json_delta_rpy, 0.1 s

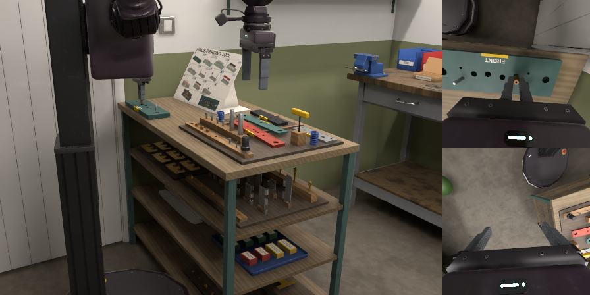R 339 -370 1156, 0 0 -100, 0 100 0, 110. L 179 738 877, 0 0 -100, -25 97 0, 13. Base. Camera -51 -1410 1361, 27 91 -33, 96 -28 1

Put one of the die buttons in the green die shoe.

{"left": {"position": {"x": 0.2, "y": 0.2, "z": -3.4}, "grip": 0.00}}
